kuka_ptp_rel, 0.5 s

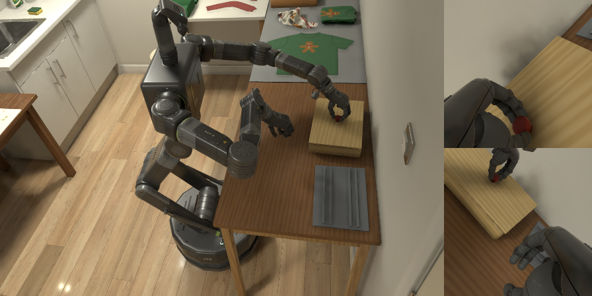R joints 83 33 -94 125 42 -85 88, 406 -55 153, 0 0 -100, 99 13 0, 27, tips 15 26 124, 24 67 125, 6 68 125, -10 40 66, -21 39 60. L joints 68 23 -71 63 53 -54 24, 652 120 86, 0 0 -100, -95 30 0, 18, tips 15 -31 124, 24 -64 125, 6 -64 125, -10 -43 56, -22 -42 51. Torso joints 328. Base. Camera 454 -1147 1232, -19 67 -72, 98 13 -14

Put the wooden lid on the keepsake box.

R: GRIP(27.0)
L: PTP_REL {A1 -0.32, A2 -0.05, A3 0.07, A4 -0.63, A5 0.09, A6 0.55, A7 -0.54}
L: GRIP(2.1)
